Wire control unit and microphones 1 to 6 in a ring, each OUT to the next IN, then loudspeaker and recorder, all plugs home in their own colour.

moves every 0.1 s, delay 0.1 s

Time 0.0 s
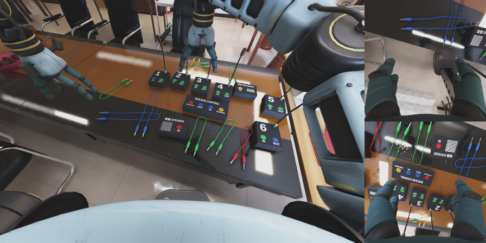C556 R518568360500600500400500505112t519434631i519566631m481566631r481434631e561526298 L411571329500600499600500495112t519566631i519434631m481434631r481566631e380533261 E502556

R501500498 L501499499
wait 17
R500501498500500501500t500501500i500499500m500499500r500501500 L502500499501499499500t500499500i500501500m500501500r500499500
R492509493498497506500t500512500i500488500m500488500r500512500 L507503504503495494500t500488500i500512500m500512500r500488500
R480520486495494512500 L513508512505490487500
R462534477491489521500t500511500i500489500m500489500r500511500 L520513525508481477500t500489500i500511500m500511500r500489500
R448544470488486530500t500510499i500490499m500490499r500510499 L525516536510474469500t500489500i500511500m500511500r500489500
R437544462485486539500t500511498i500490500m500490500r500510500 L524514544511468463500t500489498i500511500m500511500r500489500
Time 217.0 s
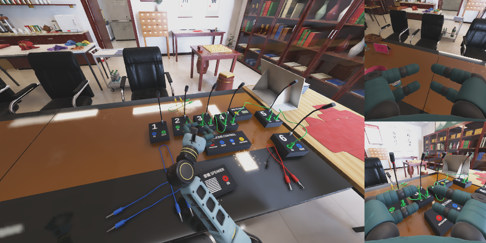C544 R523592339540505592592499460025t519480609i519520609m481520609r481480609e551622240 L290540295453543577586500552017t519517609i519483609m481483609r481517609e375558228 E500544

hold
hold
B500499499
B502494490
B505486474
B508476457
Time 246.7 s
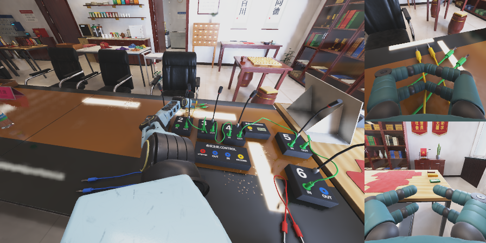C540 R613594230598504480480499402025t519480609i519520609m481520609r481480609e523624182 L520626457539551576589500454000t519504610i519494611m481493609r481506609e473588344 E578540

B497501499
B498501500
hold
hold
hold
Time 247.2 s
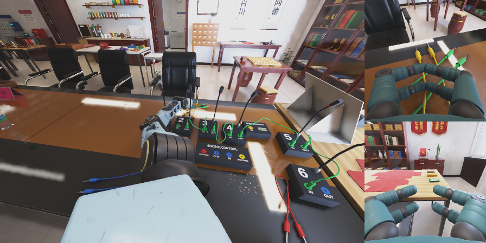C540 R613594230598505480480499402025t519480609i519520609m481520609r481480609e522624182 L521626457539551576589500454000t519504610i519494611m481493609r481506609e473588344 E578540

L500498498
hold
hold
hold
hold
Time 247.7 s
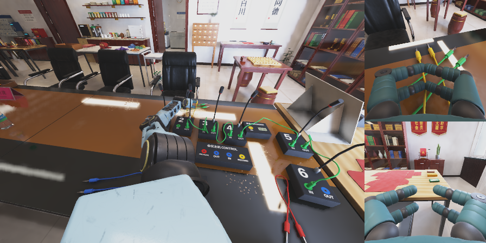C540 R613594230598505480480499402025t519480609i519520609m481520609r481480609e522624182 L521626457539551576589500454000t519504610i519494611m481493609r481506609e473588344 E578540

hold
hold
hold
hold
hold
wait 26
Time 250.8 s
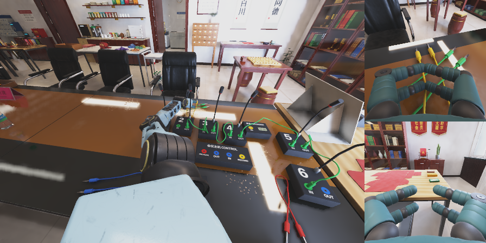C540 R613594230598505480480499402025t519480609i519520609m481520609r481480609e522624182 L521626457539551576589500454000t519504610i519494611m481493609r481506609e473588344 E578540

hold
hold
hold
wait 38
L501488504501500500500t500492493i500513489
L502477510502499499500t500498496i500506493m500505495r500495495
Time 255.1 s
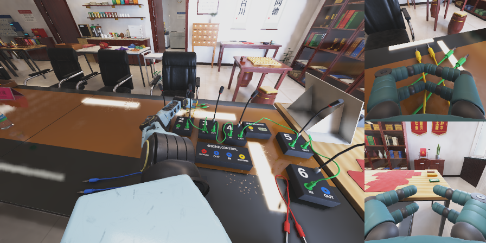C540 R613594230598505480480499402025t519480609i519520609m481520609r481480609e522624182 L521626457539551576589500454000t519504610i519494611m481493609r481506609e473588344 E578540

L505463518503498498500t500508499i500495497m500495499r500506499
L506453523503498498500t500514500i500488499m500488500r500513500
L507447526504497498500t500513501i500488500m500487501r500514501
L507446527504497498500m500490501
L506452524504497498500i500495500m500496500r500504500
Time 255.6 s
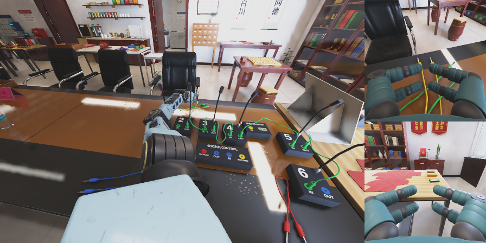C540 R613594230598504480480499402025t519480609i519520609m481520609r481480609e522624182 L523613464539548578590500455013t519515609i519486609m481485609r481515609e477582348 E578540

L504460519
L501470513503498499500
L500479508
L499487504
L499493501
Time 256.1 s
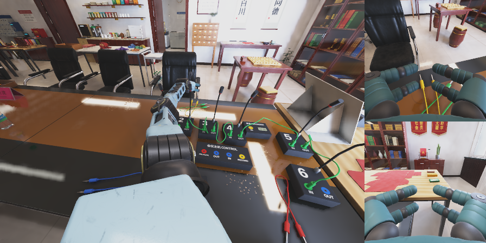C540 R613594230598505480480499402025t519480609i519520609m481520609r481480609e522624182 L525599472538544581591500458022t519519610i519481609m481481609r481519609e485573353 E578540

hold
hold
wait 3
L499499497
L499499496
hold
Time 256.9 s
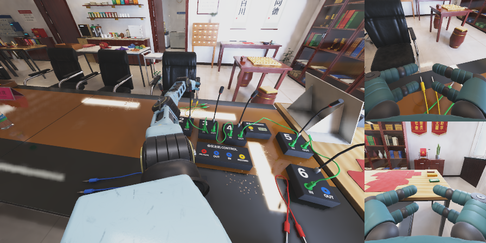C540 R613594230598505480480499402025t519480609i519520609m481520609r481480609e522624182 L525597473537544582591500458022t519519610i519481609m481481609r481519609e486571353 E578540

hold
hold
hold
hold
R499504499e500504501 L499502498e500502501
R499510499e500511501 L499509498e500508501
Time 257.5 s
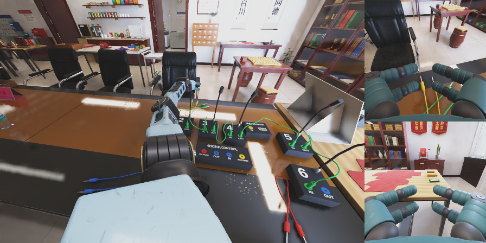C540 R613594230598505480480499402025t519480609i519520609m481520609r481480609e522624182 L525597473537544582591500458022t519519610i519481609m481481609r481519609e486572353 E578540

R499520499e500519501 L499519498e500518500
R500528499e500525500 L499527498e501525500
R500533499e499528499 L499533498e502530500
R500532499e500529499 L499531498e502530500
R499531499e500529500 L499530498e502530500
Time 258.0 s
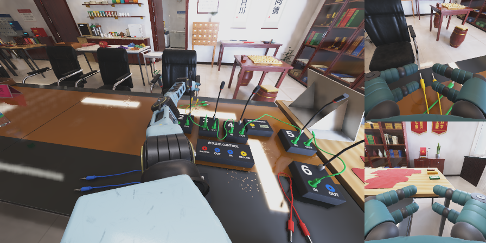C540 R613595230598504480480499402025t519480609i519520609m481520609r481480609e522624182 L525598473537544582591500458022t519519610i519481609m481481609r481519609e486572353 E578540

R499528499e500529501 L499527498e501529500
R499528499e500529501 L499527497e500529500
R499528499e500528501 L499527497e500529500
R499527499e500528501 L499526498e501528500
R499525499e501528502 L499525498e501528500
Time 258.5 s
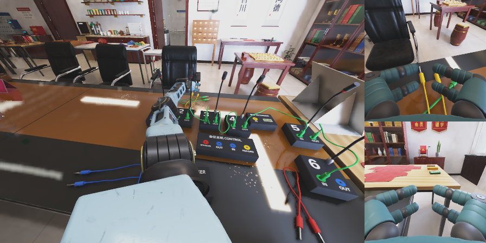C540 R613596230598504480480499402025t519480609i519520609m481520609r481480609e522624182 L525599473537544582591500458022t519519610i519481609m481481609r481519609e486572353 E578540

R499520499e502528503 L500520498e499526501
R500513499e502520503
hold
L499500498
hold
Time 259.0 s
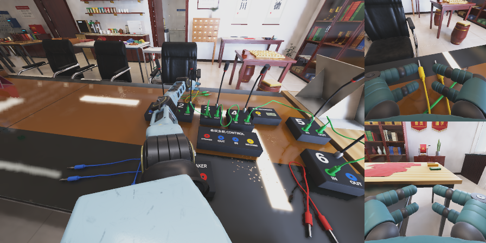C540 R613594230598505480480499402025t519480609i519520609m481520609r481480609e523624183 L525597473537544582591500458022t519519610i519481609m481481609r481519609e485571353 E578540

hold
hold
L500505500501499499500
L501509502
L501514503502499499500
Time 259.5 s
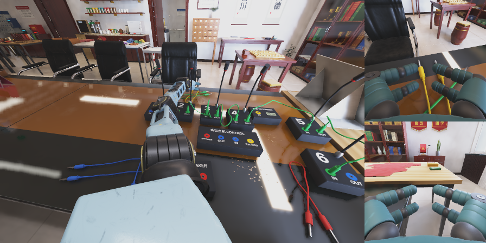C540 R613594230598504480480499402025t519480609i519520609m481520609r481480609e523624183 L525598473537543582591500459022t519519610i519481609m481481609r481519609e486571353 E578540

R499500499 L501515501
L500514499
L500512498
L499508498
L499506498
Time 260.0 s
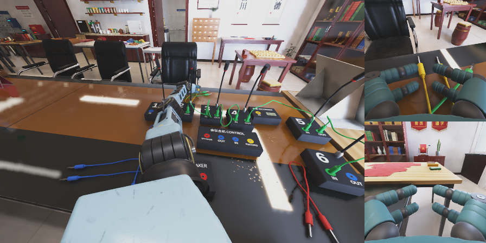C540 R613594230598505480480499402025t519480609i519520609m481520609r481480609e522624183 L526604474537542583591500459022t519519610i519481609m481481609r481519609e490573353 E578540

L499503498
hold
hold
hold
hold
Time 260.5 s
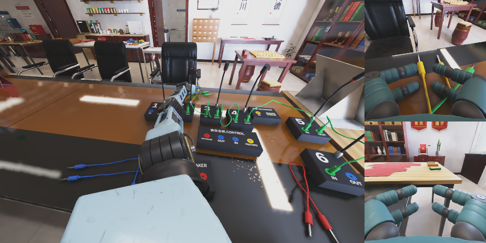C540 R613594230598505480480499402025t519480609i519520609m481520609r481480609e522624183 L526605474537542583591500459022t519519610i519481609m481481609r481519609e492573354 E578540

Lt500494499i500505500m500505500r500495500
hold
Li500505500
Lt500495500i500505500m500505500r500495500
Lt500495500i500505500m500505500r500495500
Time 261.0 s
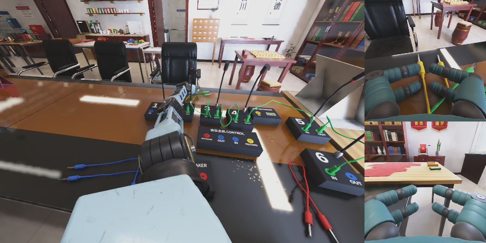C540 R613594231598505480480499402025t519480609i519520609m481520609r481480609e523624183 L526605474537542583591500459011t519513609i519485609m481485609r481515609e492573354 E578540

Li500505500
Lt500495500i500505500m500505500r500495500
Lt500495500i500505500m500505500r500495500
Lt500495500i500505500
Lt500495500i500505500m500505500r500495500
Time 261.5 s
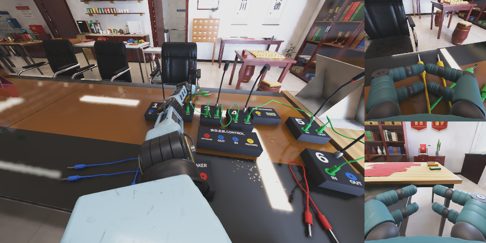C540 R613594231598505480480499402025t519480609i519520609m481520609r481480609e523624183 L526605474537542583591500459000t519506609i519492609m481491609r481510609e492573354 E578540

Lt500495500i500505500m500505500r500495500
Li500506499m500505500r500497500
Li500507498m500500499r500500499
Lt500497497i500505496m500503498r500497498
Lt500494495i500509493m500507495r500492495
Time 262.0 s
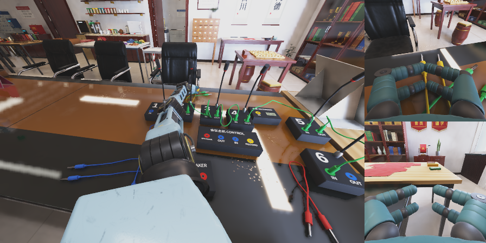C540 R613594231598505480480499402025t519480609i519520609m481520609r481480609e523624183 L526605474537542583591500459000t519504612i519493612m481493610r481509610e492573354 E578540

Lt500491492i500512489m500511492r500488492
Lt500490491i500515487m500513490r500486490
Lr500487490
Li500514488
Lt500491493
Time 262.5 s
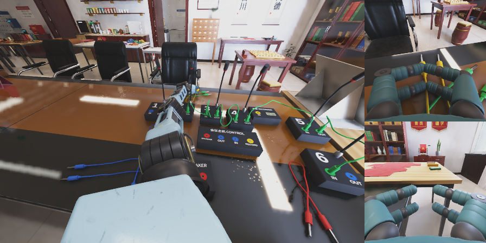C540 R613594231598505480480499402025t519480609i519520609m481520609r481480609e523624183 L526605474537542583591500459000t519503610i519493611m481495609r481507609e492573354 E578540

Lr500488491
hold
L499498498
L499493499
L498488497
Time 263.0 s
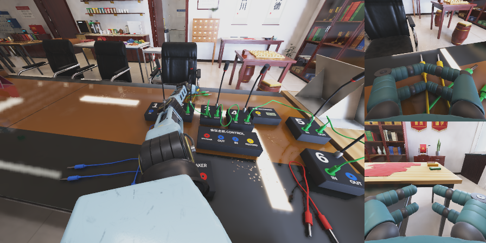C540 R613594231598505480480499402025t519480609i519520609m481520609r481480609e522624183 L526605474537542583591500459000t519503610i519493611m481495609r481507609e492573354 E578540

L497482494500500501500
L496481491
L496480489
L497484490e479496498
L497489493e486496499
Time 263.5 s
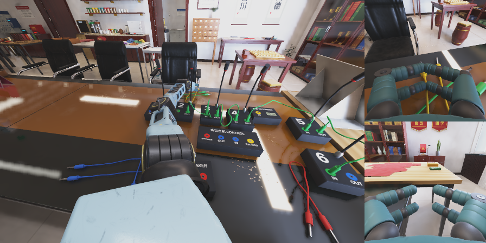C540 R613594230598504480480499402025t519480609i519520609m481520609r481480609e523624183 L524599472536543583591500460000t519503610i519493611m481495609r481507609e485572353 E578540

L498494496500500500500e495497500
L499497497
hold
hold
hold
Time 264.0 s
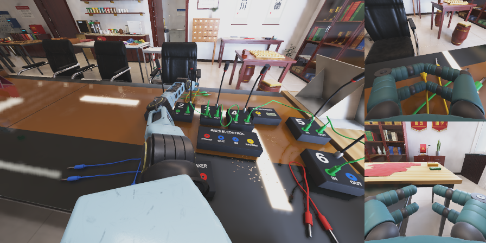C540 R613594230598504480480499402025t519480609i519520609m481520609r481480609e522624182 L524597471536543583591500460000t519503610i519493611m481495609r481507609e481572352 E578540

hold
hold
hold
hold
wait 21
L502493501
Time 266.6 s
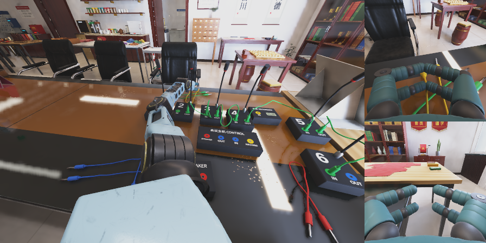C540 R613594230598505480480499402025t519480609i519520609m481520609r481480609e522624182 L524597471536543583591500460000t519503610i519493611m481495609r481507609e481572352 E578540

L505487505500501500500
L508482507
L506479508
L503483505
hold
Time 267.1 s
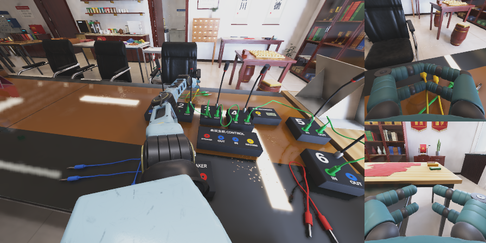C540 R613594230598505480480499402025t519480609i519520609m481520609r481480609e522624182 L527593474537543582591500459000t519503610i519493611m481495609r481507609e486567354 E578540

hold
hold
hold
L499498498
hold
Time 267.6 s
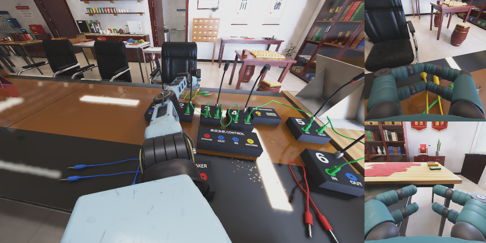C540 R613594230598505480480499402025t519480609i519520609m481520609r481480609e522624182 L527591475537543582591500459000t519503610i519493611m481495609r481507609e488565355 E578540

hold
hold
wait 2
R499497499 L499496498
R499492499e500493501 L499491498e500492500
R500486499e500486501 L499484498e500485500
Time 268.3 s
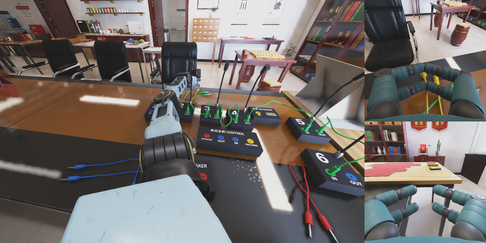C540 R613594230598505480480499402025t519480609i519520609m481520609r481480609e522624182 L527591475537543582591500459000t519503610i519493611m481495609r481507609e488565355 E578540

R500479499e500478501 L499477497e500478500
R500473498e500474501 L499472497e500474500
R499466499e501472503 L499466497e499470500
R499465499e501471503 L499465497e499469500
R499467499e501471502 L499466497e500470500
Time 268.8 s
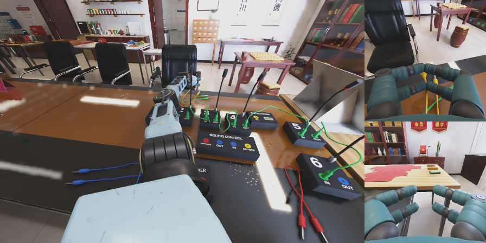C540 R613593230598505480480499402025t519480609i519520609m481520609r481480609e522625183 L527590475537543582591500459000t519503610i519493611m481495609r481507609e488565355 E578540

R499470499e500471501 L499469497e501471500
R499471499e500471501 L499470497e501472500
R499471499e500471501 L499470498e501471500
R499470499e501471501 L499469498e501471500
R500471498e500471500 L499470497e501472500
